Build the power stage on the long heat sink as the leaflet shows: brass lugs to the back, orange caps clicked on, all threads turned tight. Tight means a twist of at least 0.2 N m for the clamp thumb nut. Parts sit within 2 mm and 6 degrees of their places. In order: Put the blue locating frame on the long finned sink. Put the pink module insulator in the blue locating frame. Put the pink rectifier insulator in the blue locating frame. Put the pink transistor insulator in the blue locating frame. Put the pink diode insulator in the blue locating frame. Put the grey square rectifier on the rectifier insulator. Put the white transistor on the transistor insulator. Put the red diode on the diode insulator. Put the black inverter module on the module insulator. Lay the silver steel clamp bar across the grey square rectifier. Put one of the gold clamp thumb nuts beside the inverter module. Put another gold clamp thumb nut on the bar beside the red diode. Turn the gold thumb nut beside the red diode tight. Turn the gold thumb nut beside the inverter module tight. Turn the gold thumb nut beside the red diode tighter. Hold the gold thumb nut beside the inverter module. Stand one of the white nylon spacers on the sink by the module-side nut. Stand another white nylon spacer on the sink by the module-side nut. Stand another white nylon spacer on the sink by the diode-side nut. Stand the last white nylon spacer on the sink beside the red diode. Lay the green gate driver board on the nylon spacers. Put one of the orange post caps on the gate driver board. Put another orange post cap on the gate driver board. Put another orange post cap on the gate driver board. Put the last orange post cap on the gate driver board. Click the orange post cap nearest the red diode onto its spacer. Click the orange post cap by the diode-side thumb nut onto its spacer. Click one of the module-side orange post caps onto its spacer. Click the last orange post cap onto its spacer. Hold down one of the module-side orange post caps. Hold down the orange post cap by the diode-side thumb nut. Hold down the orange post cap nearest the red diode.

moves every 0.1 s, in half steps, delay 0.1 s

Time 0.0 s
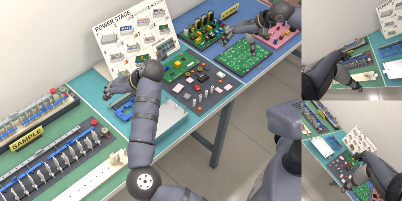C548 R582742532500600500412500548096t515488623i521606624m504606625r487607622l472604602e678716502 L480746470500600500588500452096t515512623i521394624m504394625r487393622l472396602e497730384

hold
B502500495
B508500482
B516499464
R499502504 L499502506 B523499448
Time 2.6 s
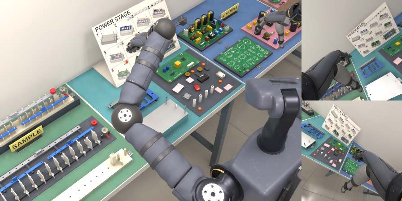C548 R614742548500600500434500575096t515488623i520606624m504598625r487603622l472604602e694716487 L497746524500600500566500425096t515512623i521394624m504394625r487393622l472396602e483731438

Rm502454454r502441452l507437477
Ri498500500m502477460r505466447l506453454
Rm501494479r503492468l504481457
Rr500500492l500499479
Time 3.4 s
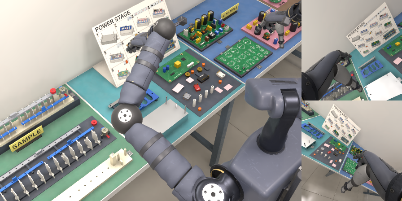C548 R614742548500600500434500575072t515488623i516605624m506544575r490540568l479538562e694716487 L496746524500600500566500425096t515512623i521394624m504394625r487393622l472396602e483731437

Rl500500499 L451498440500498500500
L442498430
L436500423500496500500
L435502419500494500500e455510424
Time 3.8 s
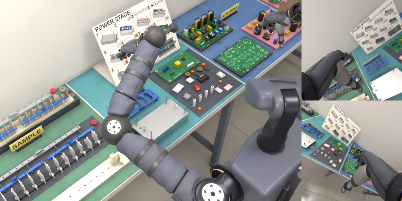C548 R614742548500600500434500575072t515488623i516605624m506544574r490541566l479539560e694716487 L485746510500600500567500426096t515512623i521394624m504394625r487393622l472396602e472734423

L435500417500494500500
L433498417500494498500
L433500417498494499500
L433500419498494500500
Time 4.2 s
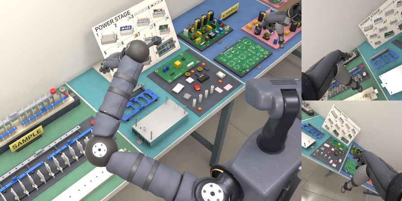C548 R614742548500600500434500575072t515488623i516605624m506544574r490541566l479539560e694716487 L473746495500600501570501429096t515512623i521394624m504394625r487393622l472396602e465736410

L433500419498494500500
L433498419500494500500e484510417
L433500419500496500500e489510418
L433500417500494500500e493510421
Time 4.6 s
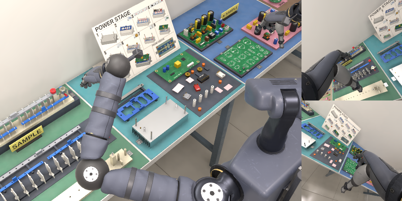C548 R614742548500600500434500575072t515488623i516605624m506544574r490541566l479539560e694716487 L457746476500600500573500432096t515512623i521394624m504394625r487393622l472396602e460740389

L435500417500494500500
L435500419500494500500
L433500419498494500500
L434500421498494500500
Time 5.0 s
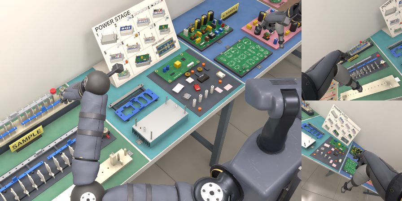C548 R614742548500600500434500575072t515488623i516605624m506544574r490541566l479539560e694716487 L445746460500600501576500435096t515512623i521394624m504394625r487393622l472396602e460742377

L439498426
L447500435500498500500
L456500447
L468500460
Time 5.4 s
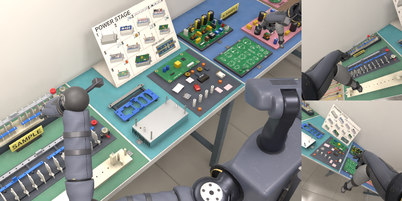C548 R614742548500600500434500575072t515488623i516605624m506544574r490541566l479539560e694716487 L432746445500600500578500437096t515512623i521394624m504394625r487393622l472396602e461745365

L485500481
L497500495
hold
hold
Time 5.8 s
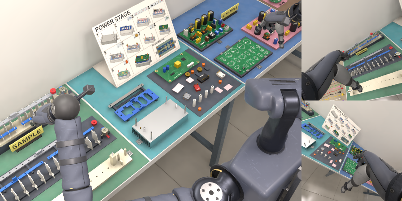C548 R614742548500600500434500575072t515488623i516605624m506544574r490541566l479539560e694716487 L427746439500600500578500437096t515512623i521394624m504394625r487393622l472396602e462746362

hold
R500500502
R500504508499502502500
R501508514499502504500e502518516
R501512522499502504500e504528524
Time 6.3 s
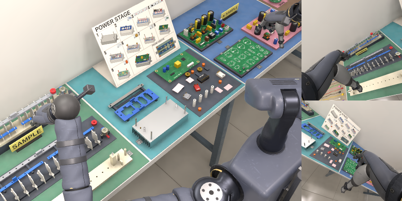C548 R614742549499600499435500576072t515488623i516605624m506544574r490541566l479539560e694717489 L427746439500600500578500437096t515512623i521394624m504394625r487393622l472396602e462746362

R501516529498504507500e503532528
R500522535496504507500e502538533
R497528540496504509500e499546537
R494534545496506509500e496552542 Le501496498
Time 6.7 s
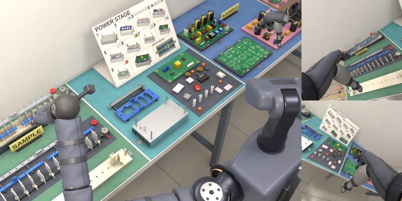C548 R614746555494600497436498577072t515488623i516605624m506544574r490541566l479539560e694725496 L427746439500600500578500437096t515512623i521394624m504394625r487393622l472396602e462746362

R489540548494508510500e491560549
R484548551494506510500e486564553
R475556551492506508500e480568554
R465562552492506508500e469572559
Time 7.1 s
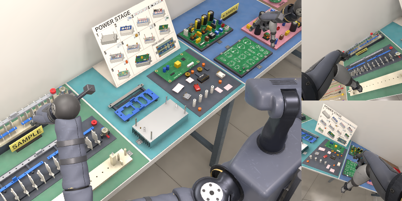C548 R610756565486599493440497580072t515488623i516605624m506544574r490541566l479539560e691739507 L427746439500600500578500437096t515512623i521394624m504394625r487393622l472396602e462745361

R457568552492506508500e461574561
R446574548489506507500e452578559
R432578543489504505500e442576559
R421582538490504502500
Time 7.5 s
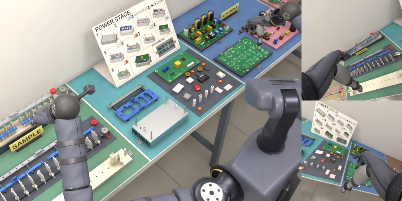C548 R600770576481597486443501582072t515488623i516606624m506544574r490541566l479539560e681755519 L427746439500600500578500437096t515512623i521394624m504394625r487393622l472396602e462745361

R409582530492502502500
R396582519492502500500
R385578509493500498500
R378574498495498495500
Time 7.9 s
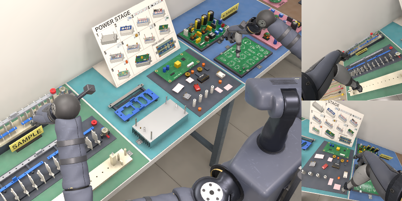C548 R580788581480596479445507583072t515488623i515606624m506544574r490541566l479539560e662771530 L427746439500600500578500437096t515512623i521394624m504394625r487393622l472396602e462745361

R372568488497496495500
R367560477499496494500
R364552467500494492500
R365544459504494491500
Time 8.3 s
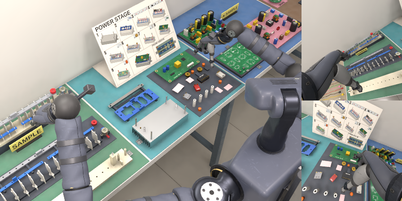C548 R556801579484596476443511581072t515488623i515606624m506544574r490541566l479539560e644778534 L427746439500600500578500437096t515512623i521394624m504394625r487393622l472396602e462745361

R368536449506492492500
R373528442509492494500e391520491
R380520438511492493500e389518484
R386512435511492493500
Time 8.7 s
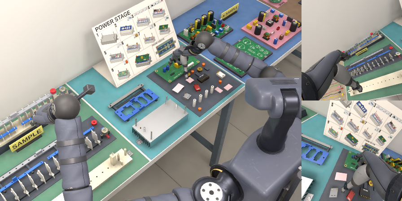C548 R528809569492597478439512578072t515488623i515606624m506544574r490541566l479539560e620783534 L427746439500600500578500437096t515512623i521394624m504394625r487393622l472396602e462745361

R395506433511494495500
R404500433513494495500
R415496436514492497500
R424494440514492497500
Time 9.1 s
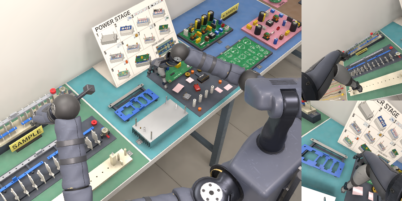C548 R503810553498599487435508575072t515488623i515606624m506544574r490541566l479539560e595783528 L427746439500600500578500437096t515512623i521394624m504394625r487393622l472396602e462745361

R435494446512494497500
R445490450512496499500
R457490457510496500500
R467492465508496500500
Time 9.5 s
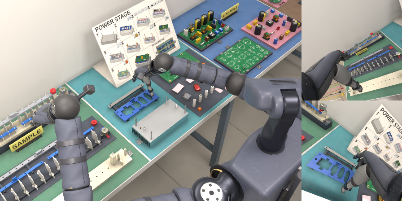C548 R490809542500600496432503573072t515488623i515606624m506544574r490541566l479539560e584781523 L427746439500600500578500437096t515512623i521394624m504394625r487393622l472396602e462745361

R475494475
R484496485504498501500
R492498492
R500498498500500500500
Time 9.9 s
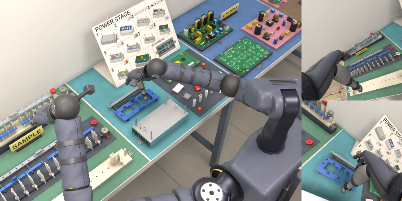C548 R485808538500600500430500572072t515488623i515606624m506544574r490541566l479539560e580781521 L427746439500600500578500437096t515512623i521394624m504394625r487393622l472396602e462745361

hold
hold
hold
R500500500t500508501i500492501
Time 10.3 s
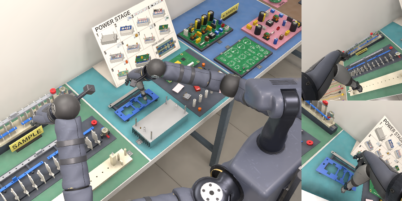C548 R485808538500600500430500572072t515488623i515606624m506544574r490541566l479539560e580780521 L427746439500600500578500437096t515512623i521394624m504394625r487393622l472396602e462745361

Rt500504501i500496501
Rt500521504i500479504m500500498r500500498l500500498
Rt500505501i500496501m500499500r500500499l501500500
Rt500515502i500484502m500500499r500500498l500500499
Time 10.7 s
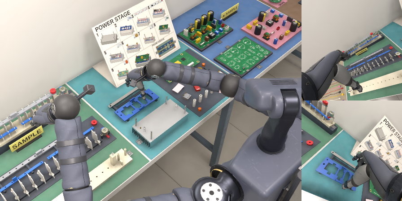C548 R485808538500600500430500572049t515502626i515590627m506544573r490540565l479539559e580780521 L427746439500600500578500437096t515512623i521394624m504394625r487393622l472396602e462745361

Rt501523500i501477499m500500497r500500497l500501498
Rt500495498i500505498m500500501r500500501l500500501
Rt500497499i500505499m500500501r500500501l500500501
Rt499490498i499512498m500500503r500500502
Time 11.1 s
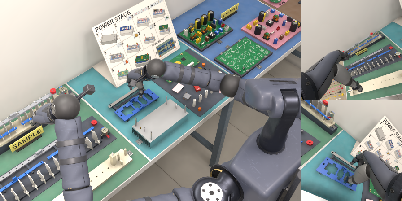C548 R485808538500600500430500572038t515510626i516583627m506543573r490540565l479539558e580780521 L427746439500600500578500437096t515512623i521394624m504394625r487393622l472396602e462745361

Rt500491499i500509499m500500501r500500501l500500501
R502512500t500492499
R502532501
R504554501i500501500
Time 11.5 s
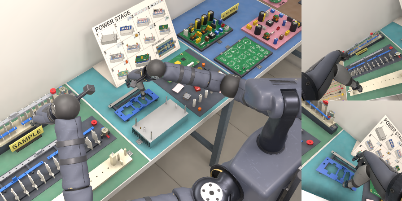C548 R485811538500600500430500572056t515499625i515596626m506543574r490540566l478539560e581782521 L427746439500600500578500437096t515512623i521394624m504394625r487393622l472396602e462745361

R505570503500502500500
R506570501
R502554501
R500536500
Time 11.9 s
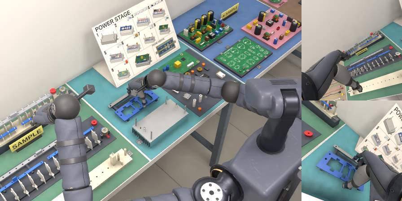C548 R486824538500600500431500572056t515498625i515595626m506543574r490540566l478539560e583788519 L427746439500600500578500437096t515512623i521394624m504394625r487393622l472396602e462745361

R500524500
R500514500
R502508500
hold
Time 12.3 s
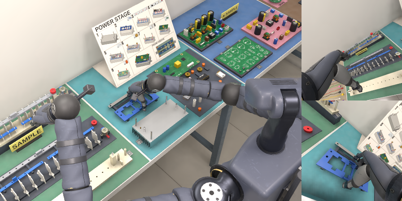C548 R486828538500600500431500572056t515498625i515595626m506543574r490540566l478539560e583790518 L427746439500600500578500437096t515512623i521394624m504394625r487393622l472396602e462745361

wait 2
Rt500504500i500496500
hold
Rt500504500i500496500
Rt500504500i500496500
Rt500504500
Rt500504500i500496500
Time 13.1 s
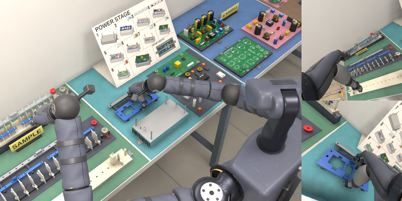C548 R486828538500600500431500572047t515505625i515589626m506543574r490540566l478539560e583790518 L427746439500600500578500437096t515512623i521394624m504394625r487393622l472396602e462745361

Rt500504500i500496500
Rt500499500i499500500
Rt500506500i500494500m500500499r500500499l501500499
Rt500513500i500487500m500500497r500500497l501500497
Rt500518499i501483499
Rt501517499m500500497r500500497l501500497
R500492500t501518499i501483499m500500497r500500497l501501497
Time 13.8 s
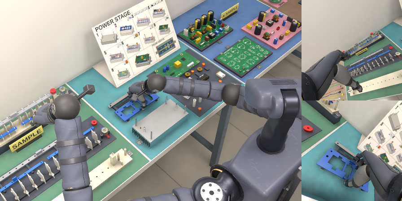C548 R486828538500600500431500572043t515507625i515587626m506543572r490540563l479539557e583790518 L427746439500600500578500437096t515512623i521394624m504394625r487393622l472396602e462745361

R500480500m500500497
R500462498m500500497r500500497l500500498
R501446498i502483499m500500497r500500497l500500498
R508430492
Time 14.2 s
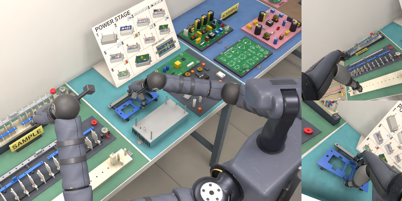C548 R486824538500600500431500572043t515507625i515586626m506543568r490540561l479540555e583789519 L427746439500600500578500437096t515512623i521394624m504394625r487393622l472396602e462745361

R519418483m500500497r500501497l500501498
R531422468
R546434452
R560458440m500501498r500501499l500501499
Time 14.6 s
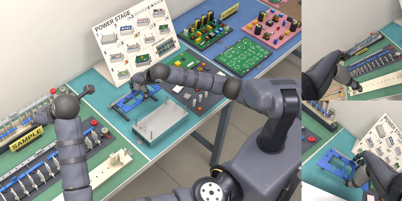C548 R491807533500600500431500572043t515507625i516586626m506544565r490541557l479541552e585784522 L427746439500600500578500437096t515512623i521394624m504394625r487393622l472396602e462745361

R566480433e534514512
R566498433
R562508434m500501499r499501499
R554518442 L500500500
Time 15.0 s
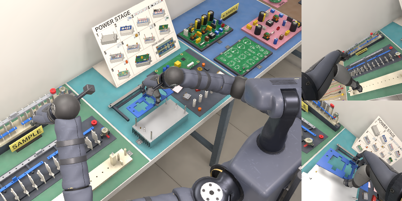C548 R504803519499600500431499572043t515507625i516586626m506545563r490542556l478542551e592789524 L427746439500600500578500437096t515512623i521394624m504394625r487393622l472396602e462745361

R541528457
R524534474
R512530489
R505520497
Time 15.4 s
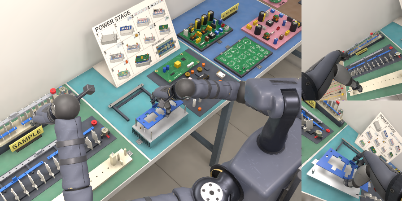C548 R512808511500600500431500572044t515507625i516586626m506545562r490542556l478542551e596794523 L427746439500600500578500437096t515512623i521394624m504394625r487393622l472396602e462745361

R501510498
hold
hold
hold
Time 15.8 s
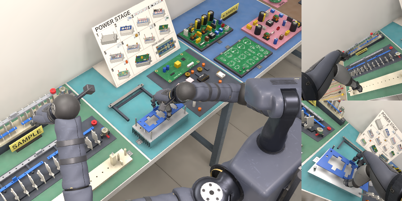C548 R512810511500600500431500572044t515507625i516586626m506545562r490543556l478541552e597795523 L427746439500600500578500437096t515512623i521394624m504394625r487393622l472396602e462745361

Rr500501500l501499502
hold
hold
Rl501499501
hold
Rl501499501
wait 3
R500502502
R500504502
R500506502502502500500
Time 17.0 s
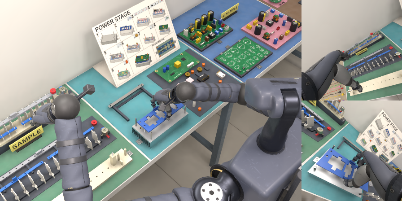C548 R512810511500600500431500572044t515507625i516586626m506545562r490543556l479540553e597795523 L427746439500600500578500437096t515512623i521394624m504394625r487393622l472396602e462745361

hold
R500502500
hold
hold
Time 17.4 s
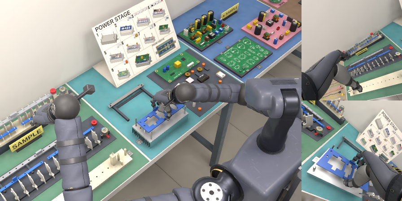C548 R512811511500600501432500573044t515507625i516586626m506545562r490543556l479540553e597795523 L427746439500600500578500437096t515512623i521394624m504394625r487393622l472396602e462745361

hold
R500502500
R500506500
R500510500
R500508500
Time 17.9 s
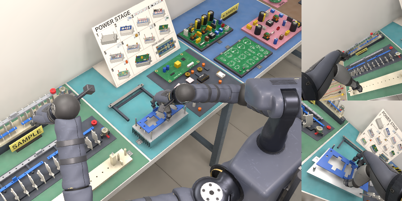C548 R512813511500600501432500573044t515507625i516586626m506545562r490543556l479540553e597796522 L427746439500600500578500437096t515512623i521394624m504394625r487393622l472396602e462745361

R500504500
hold
hold
R500510500
R500520500
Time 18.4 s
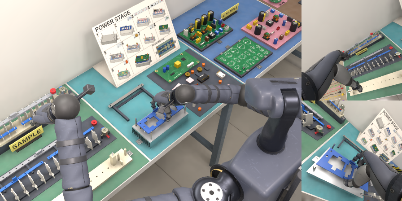C548 R512813511500600501432500573044t515507625i516586626m506545562r490543556l479540553e598796522 L427746439500600500578500437096t515512623i521394624m504394625r487393622l472396602e462745361

R502524500
R502522500
R500520500
R500514500
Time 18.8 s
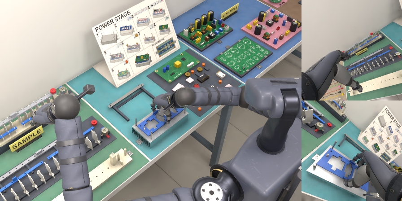C548 R512818511500600501432500573044t515507625i516586626m506545562r490543556l479540553e599798521 L427746439500600500578500437096t515512623i521394624m504394625r487393622l472396602e462745361

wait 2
R500500500
hold
Rt501513500i501487500l500499501
Rt500504500i500496500
Rt500499500i500501500l500501500
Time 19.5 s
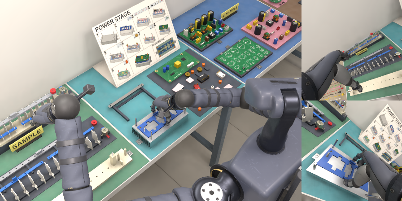C548 R512820511500600501432500573046t515506625i516588626m506545562r490543556l478539554e600799521 L427746439500600500578500437096t515512623i521394624m504394625r487393622l472396602e462745361

Rt500498500i500502500l500501500
Rt500497500i500503500
Rt500496500i500504500l501500500
Rt500495500i500505500m500499505r500498503l501500502
Rm500498507r500499503
Rm500499508r500498506
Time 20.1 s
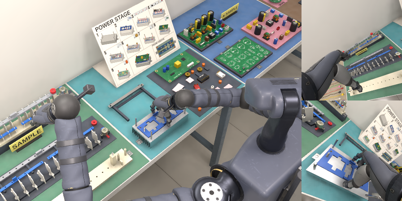C548 R512820511500600501432500573054t515500625i516594626m506544567r490542558l479540555e600799521 L427746439500600500578500437096t515512623i521394624m504394625r487393622l472396602e462745361

Ri499501500m500500506l500500502
Rm500500505
R500494500r500500502l500500502e498492507
R500488500r500500502
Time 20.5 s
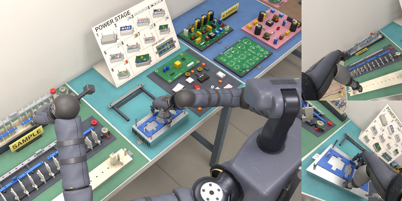C548 R512819511500600501432500573054t515500625i515595626m506544574r490541563l478540557e600798521 L427746439500600500578500437096t515512623i521394624m504394625r487393622l472396602e462745361

R500482502r500500502l500500502
R502480500r500500502
R502484500l501500501
hold
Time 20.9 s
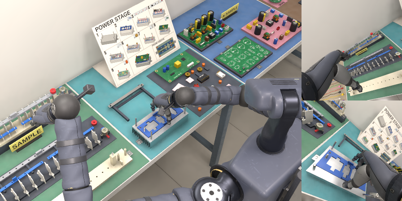C548 R512816511500600501432500573054t515500625i515595626m506543574r490541565l478539559e599797522 L427746439500600500578500437096t515512623i521394624m504394625r487393622l472396602e462745361

hold
hold
R501488504t500507500i500493500
R502476510t500511500i500489500
R511472528500498500500t500511500i500490500
